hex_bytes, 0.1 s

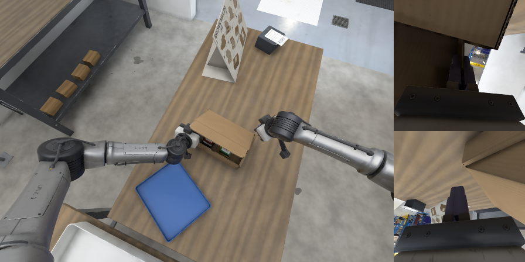R 262 652 276, -1 93 36, -83 19 -53, 0. L 0 695 310, 45 42 79, -88 8 46, 2. Base. Head 3 68. Camera 1618, 0 93 38, 100 0 0

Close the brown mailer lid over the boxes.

6CB80A8A77428BA6D4FF2800800800800800800FFF800800800800800
